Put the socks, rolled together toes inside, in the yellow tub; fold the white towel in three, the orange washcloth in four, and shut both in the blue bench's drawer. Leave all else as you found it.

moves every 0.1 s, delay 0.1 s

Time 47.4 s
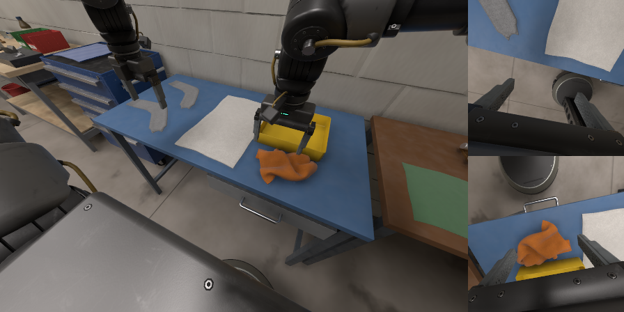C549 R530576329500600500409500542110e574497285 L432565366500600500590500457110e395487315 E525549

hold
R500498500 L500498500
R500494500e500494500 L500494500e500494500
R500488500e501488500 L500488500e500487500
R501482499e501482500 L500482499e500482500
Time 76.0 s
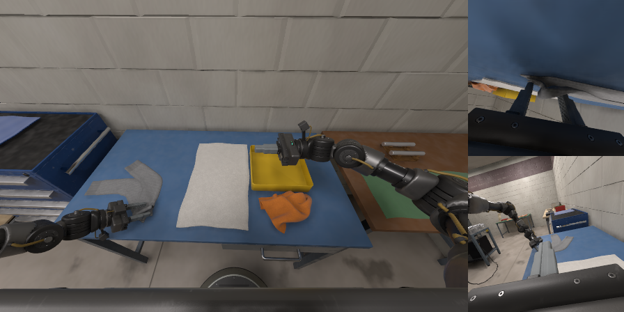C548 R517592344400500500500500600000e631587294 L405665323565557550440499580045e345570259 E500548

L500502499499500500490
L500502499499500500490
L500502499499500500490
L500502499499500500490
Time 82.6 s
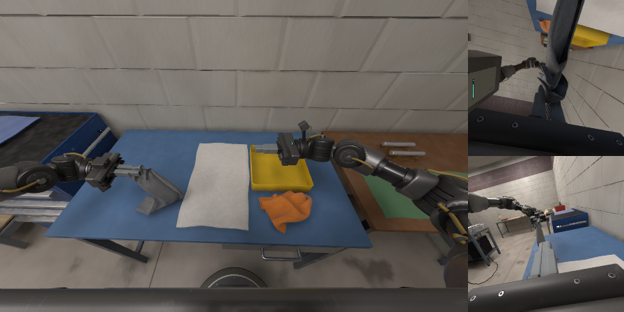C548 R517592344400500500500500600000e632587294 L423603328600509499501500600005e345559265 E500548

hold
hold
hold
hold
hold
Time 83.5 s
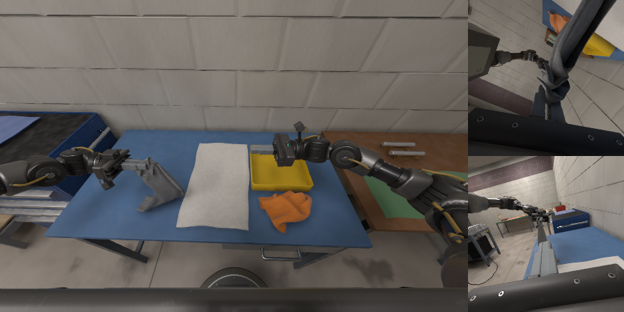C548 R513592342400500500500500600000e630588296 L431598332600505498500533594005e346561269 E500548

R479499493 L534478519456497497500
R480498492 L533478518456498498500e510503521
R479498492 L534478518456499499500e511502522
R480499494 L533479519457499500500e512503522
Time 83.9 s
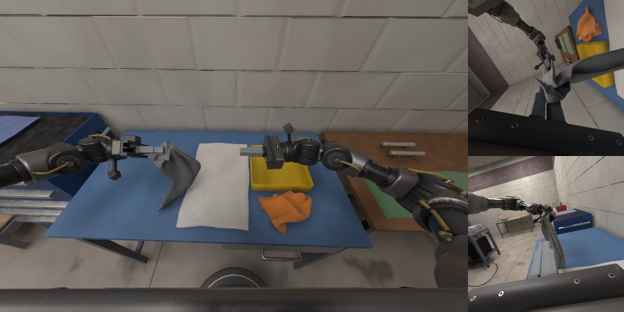C548 R504591339400500500500500600000e625590299 L446588340600500499500583555005e351564277 E500548

R480499494 L531482517456499500500
R480498493 L526484514456499500500
R479498492 L518488510456499500500
R479499493 L511492506456500501500
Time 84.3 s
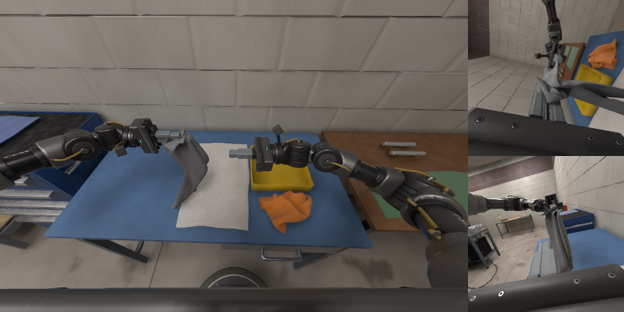C548 R495591336400500500500500600000e620593302 L458581347600500499500600493005e356566286 E500548

R479499493 L504497503457500501500
R479498493 L501499500456500500500
R480499493 L500500500456500500500e500503499
R480499493 L500500499456500500500
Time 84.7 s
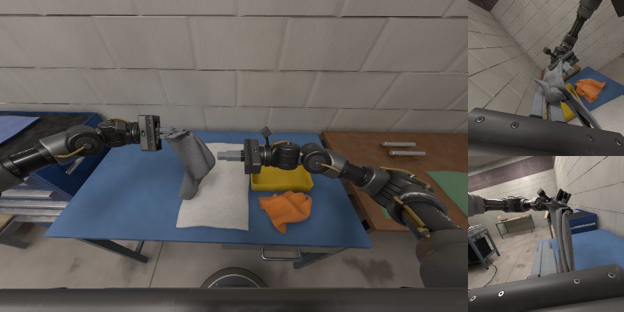C548 R486590333400500500500500600000e613595305 L460580348600500499500575434004e357568288 E500548

R480498493 L500499500457500500500
R480498493 L500500500456500500500
R479498493 L500500500456500501500
R479499494 L500500499457500501500
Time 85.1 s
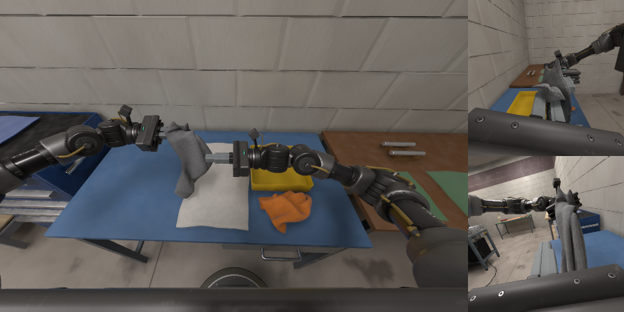C548 R477590330400500500500500600000e606597308 L460580348600500500500519402004e358570288 E500548

R478499495e482501508 L500500499456500500500e500503499
R478499496 L500500500456500500500
R476499497 L500500500456500500500
R475500498 L500500500457500500500
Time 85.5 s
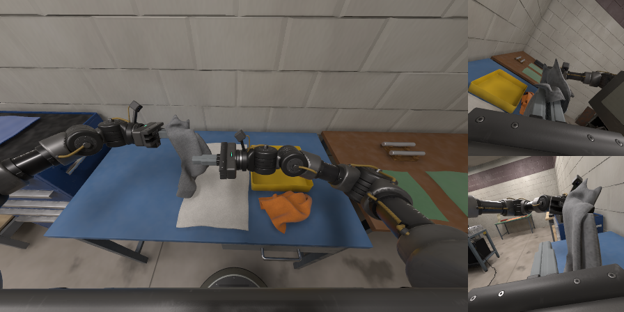C548 R467589328400500500500500600000e598599312 L460580348600500499500456410004e358572287 E500548

R475500499 L500499500457500500500
R475500500 L500500500457500500500
R474500500 L501500500456500500500e501504500
R474500500 L501500500456500500500
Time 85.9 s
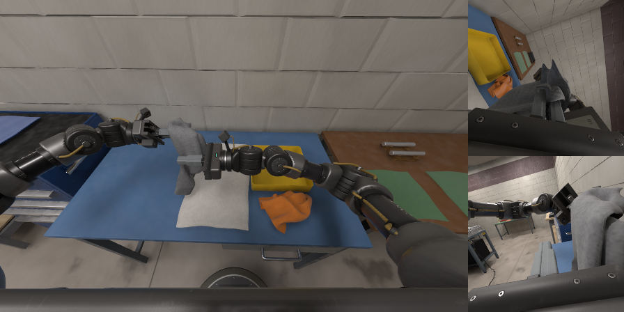C548 R456589328400500500500500600000e588600314 L460580348600500500500410455004e359575287 E500548

R475500500 L500499500457500500500
R477499500 L500500499460500500500
R485499499 L500500499474500500500
hold
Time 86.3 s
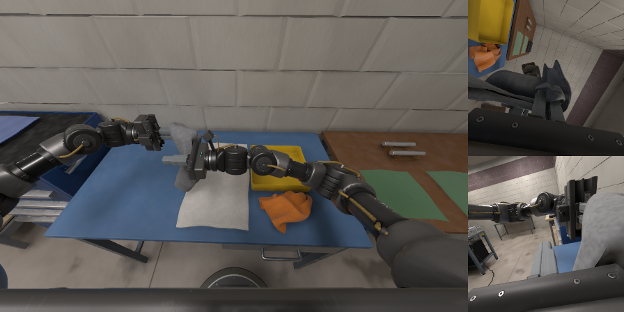C548 R445589328400500500500500600000e577600317 L460579348600500500500401514004e359578287 E500548

hold
hold
hold
hold
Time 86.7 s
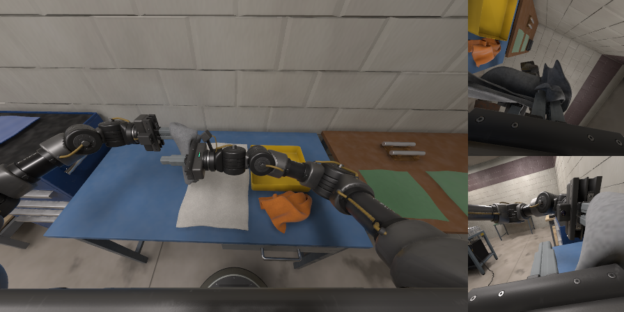C548 R445589328400500500500500600000e575600317 L460579348600500500500401517004e359578287 E500548

L500500500499500500500
R500500500
hold
hold
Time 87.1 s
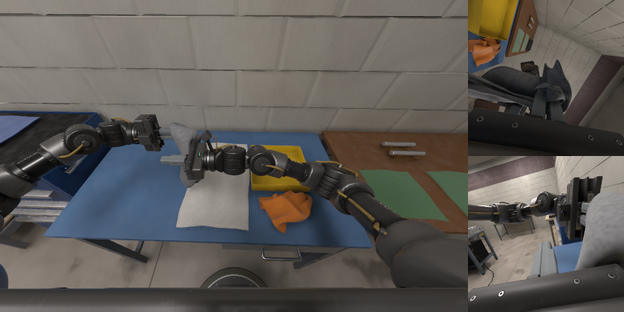C548 R445589328400500500500500600000e576601317 L460579348600500500500402518004e360578287 E500548

hold
R498508516
R497515533
R497512541
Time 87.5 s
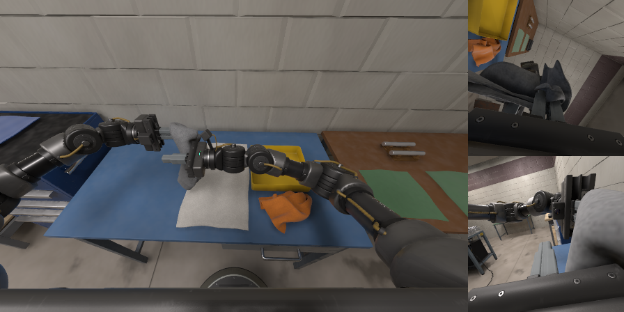C548 R444591333400500500500500600000e575600317 L460579348600500500500402518004e359578287 E500548

R498505541
R499497542
R500490540
R501480536
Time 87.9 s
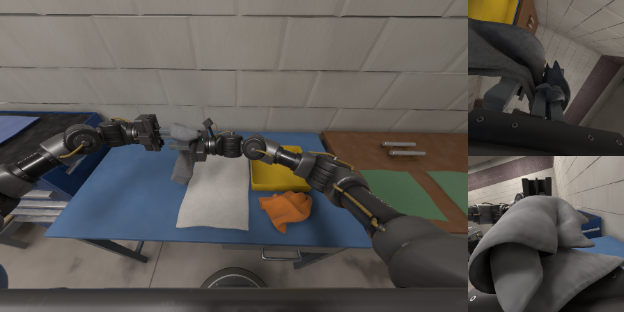C548 R444592350400500500500500600000e570596320 L460579348600500500500402518004e359578287 E500548

R501472528
R500465517
R500460504
R500459490
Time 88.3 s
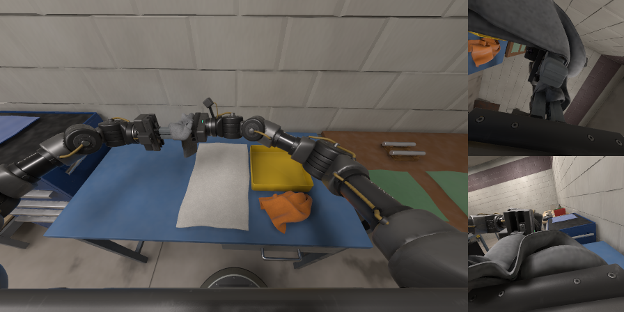C548 R444580361400500500500500600000e567586325 L460579348600499500499402517004e360578287 E500548

R500466477
R500479467
R500493461
R499511460
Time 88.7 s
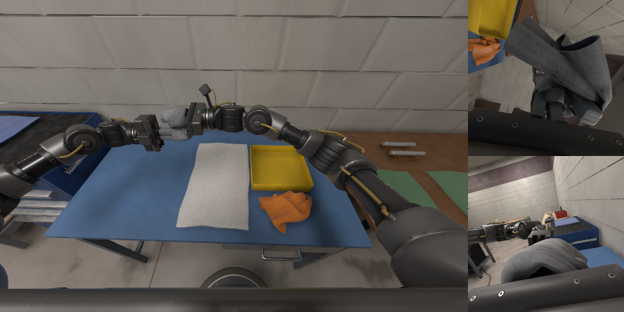C548 R444568351400500500500499600000e570581326 L460579348600499499500402517004e359578287 E500548

R499525466
R499536477
R500545486
R505550488
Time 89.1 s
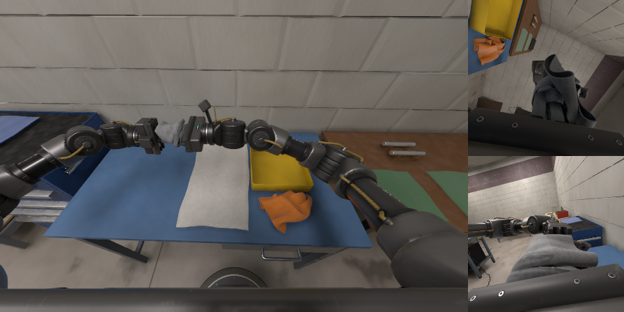C548 R444574341400499501501497600000e573588323 L460583346600502498503402519004e359578287 E500548

R514551488
R500498500500500500500 L500498500500500500500
hold
hold
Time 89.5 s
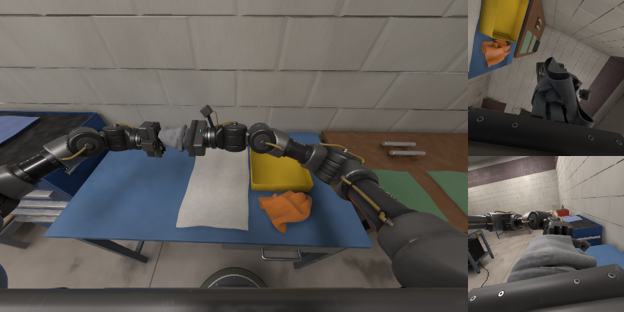C548 R445575341400500500500493600000e574589323 L460586346600505498506402518004e359578287 E500548

L499498500499500499500
hold
hold
hold
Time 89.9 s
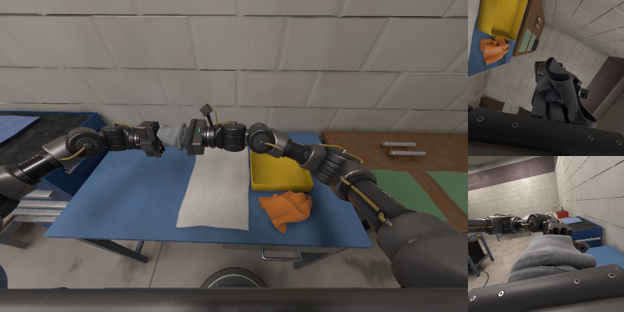C548 R445576341400498501501495600000e574590322 L460586346600504498505402519004e359578286 E500548

hold
hold
hold
hold
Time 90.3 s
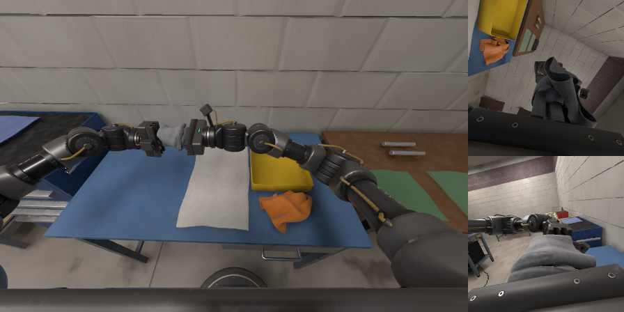C548 R445576341400498501501496600000e574590323 L460586346600504498505402519004e359578286 E500548

hold
hold
hold
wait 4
R501500496496500500500
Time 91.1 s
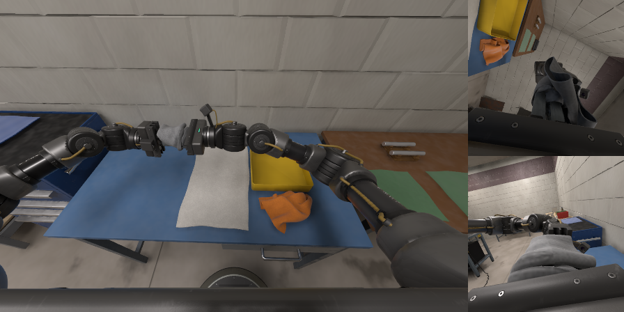C548 R445576341400498501501496600000e574590322 L460586346600504498505402519004e359578286 E500548

R502499491494499499500
R502507486496499499500
R501517482
R500525483
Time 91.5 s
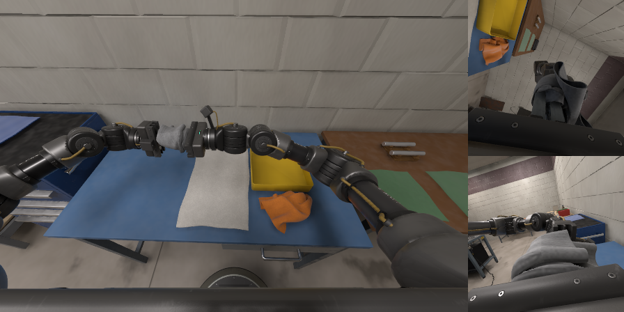C548 R446577337400499500500501600000e575591322 L460585346600504497505402519004e359578286 E500548

R499530488
R500531495
R502530501
R508526503
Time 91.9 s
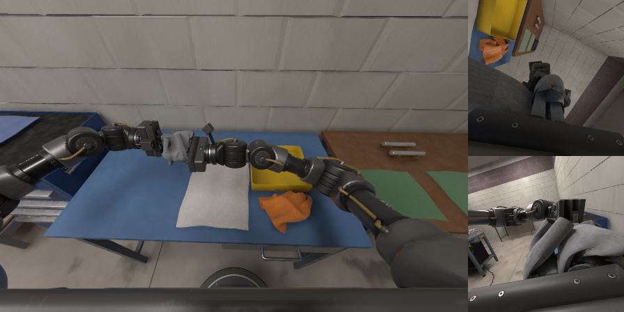C548 R446589333400499500500501600000e576598318 L460585346600504498504402519004e359578286 E500548

R516519504
R528510503
R537503501
R541500501
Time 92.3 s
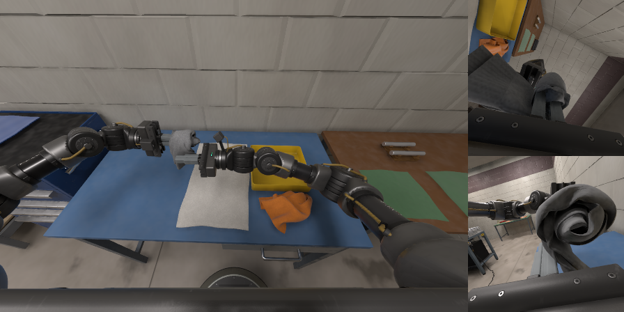C548 R455595335400499500500501600000e582602314 L460585346600504498504402519004e360578286 E500548

R538499500
R523499500
R508500500
hold
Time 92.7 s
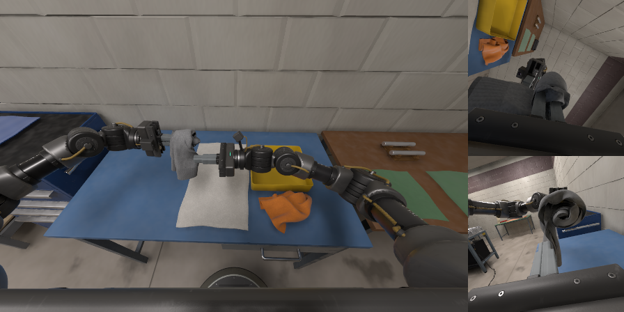C548 R467595335400499500500501600000e595601311 L460585346600504498504402519004e359578286 E500548

hold
L500500500
hold
hold
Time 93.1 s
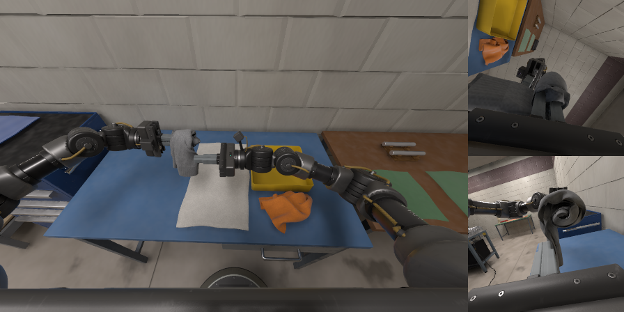C548 R467595335400499500500501600000e596601311 L460585346600504498504402519004e359578286 E500548

hold
hold
hold
hold
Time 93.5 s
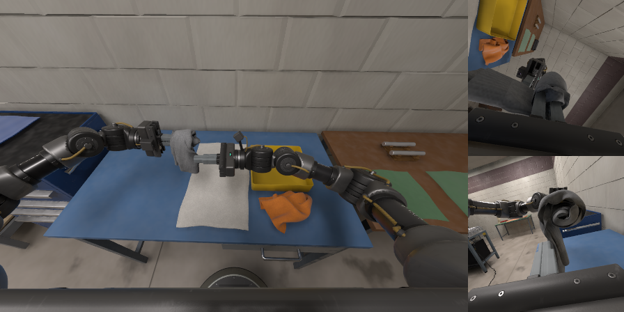C548 R467595335400499500500501600000e596601311 L460585346600504498504402519004e359578286 E500548

hold
hold
hold
hold
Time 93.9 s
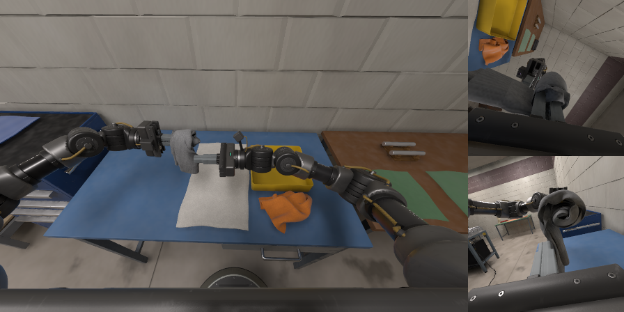C548 R467595335400499500500501600000e596601311 L460585346600504498504402519004e359578286 E500548

hold
hold
hold
hold
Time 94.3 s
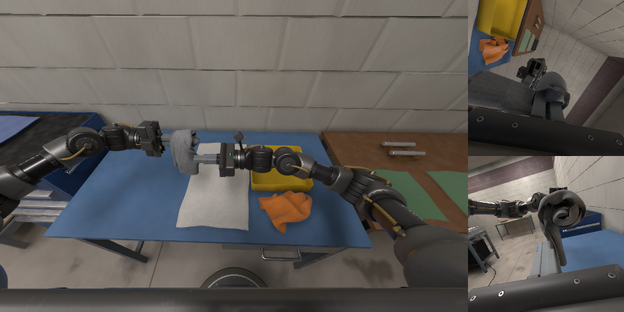C548 R467595335400499500500501600000e596601311 L460585346600504498504402519004e359578286 E500548

hold
hold
hold
hold
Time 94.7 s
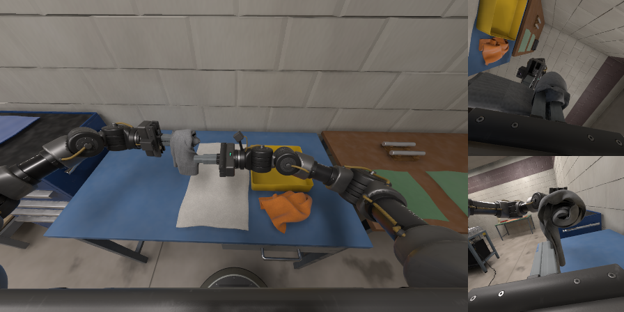C548 R467595335400499500500501600000e596601311 L460585346600504498504402519004e359578286 E500548

hold
hold
hold
hold
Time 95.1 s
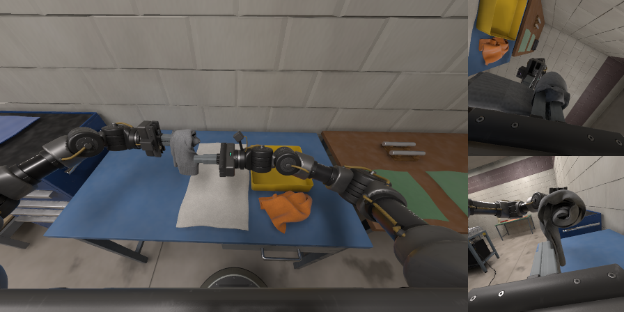C548 R467595335400499500500501600000e596601311 L460585346600504498504402519004e359578286 E500548

hold
hold
hold
hold
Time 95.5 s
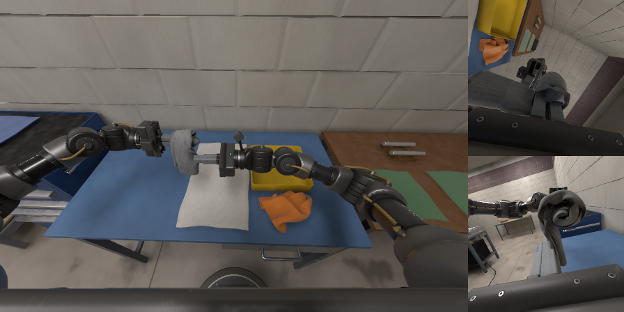C548 R467595335400499500500501600000e596601311 L460585346600504498504402519004e359578286 E500548

hold
hold
hold
R502495504503500500540
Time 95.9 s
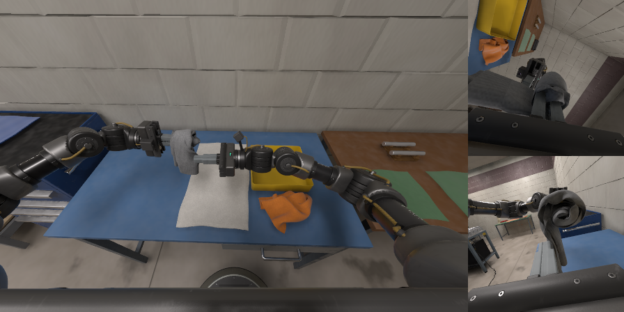C548 R467595335400499500500501600000e596601311 L460585346600504498504402519004e359578286 E500548

R503491508506500500540
R504490510507500500540
R504490510507500500540
R504490510507500500540
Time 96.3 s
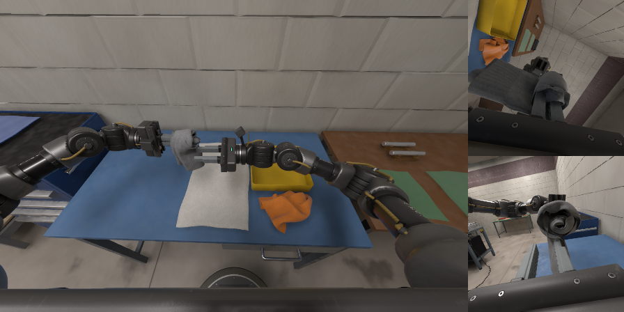C548 R469592338400499500500493600036e596598313 L460585346600504498504402519004e359578286 E500548

R504490510507500500540
R504491510507500500540
R504490510507500500538
R503490510507500500500
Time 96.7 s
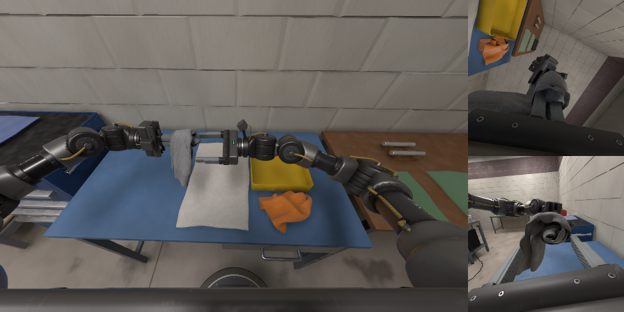C548 R470588343400499500500483598094e597594315 L460585346600504498504402519004e359578286 E500548

R501492508506500500500
R493495506
R485498503
R479499500
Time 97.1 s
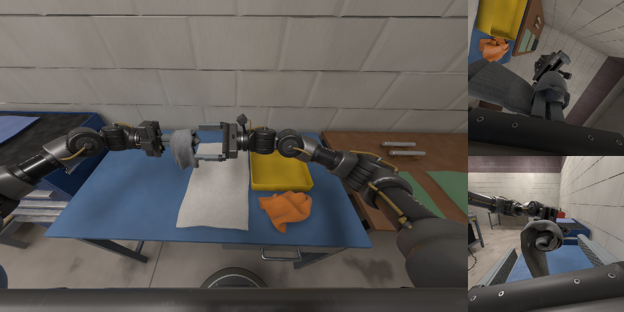C548 R469585346400499500500476597110e596591317 L460585346600504498504402519004e359578286 E500548

R480499500501501500500
R487499500
R496500500500500500500
hold
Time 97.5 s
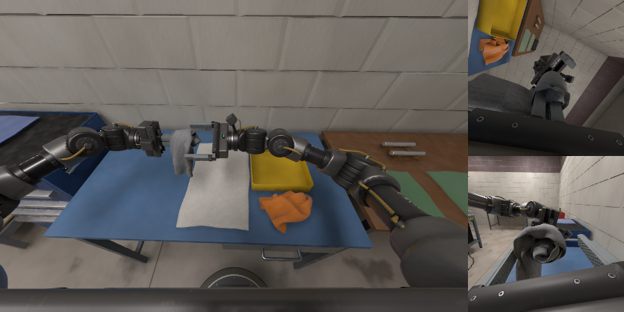C548 R462585346400499500500475597110e590592319 L460585346600504498504402519004e360578286 E500548

hold
hold
hold
hold
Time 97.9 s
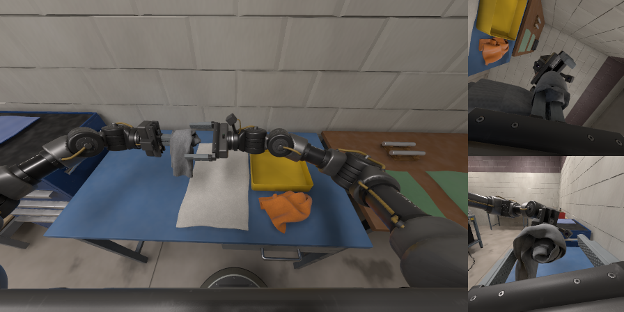C548 R462585346400499500500476597110e589592319 L460585346600504498504402519004e359578286 E500548

hold
hold
hold
hold
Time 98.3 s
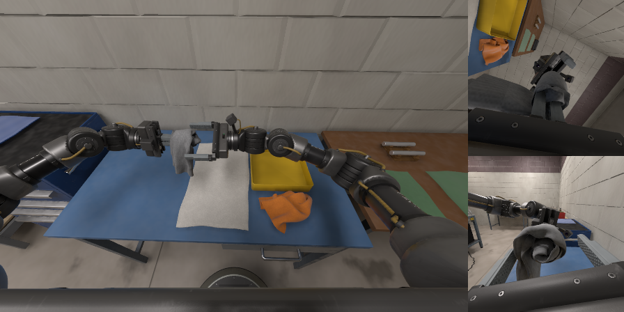C548 R462585346400499500500476597110e589592319 L460585346600504498504402519004e359578286 E500548

hold
hold
hold
hold
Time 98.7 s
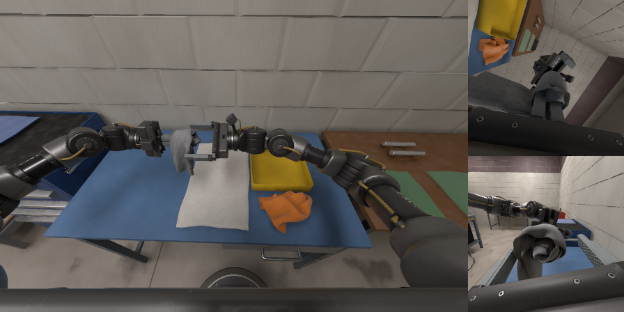C548 R462585346400499500500476597110e589592319 L460585346600504498504402519004e359578286 E500548

hold
hold
hold
hold
